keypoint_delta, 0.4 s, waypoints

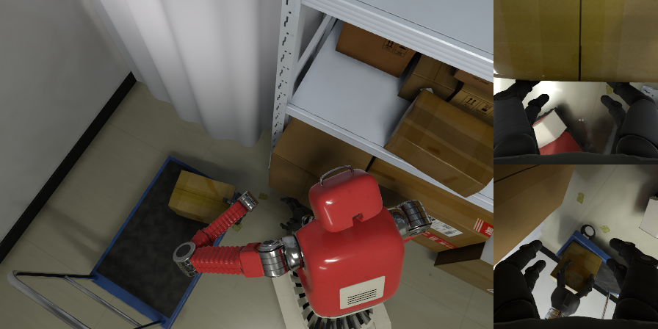R 125 1679 349, -51 75 42, -1 48 -88, 103, tips 18 -59 147, 18 60 147, -18 60 147, -18 -60 147. L -105 1722 368, -24 97 6, 32 2 95, 99, tips 18 54 147, 18 -61 146, -18 -53 148, -18 52 147. Camera 2025, -3 94 33, 100 3 0

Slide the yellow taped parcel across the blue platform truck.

R500500500500499504500503496t500500500i500501500m500500500r500500500 L454500494514499510481499513t500505499i500503500m500495499r500507499
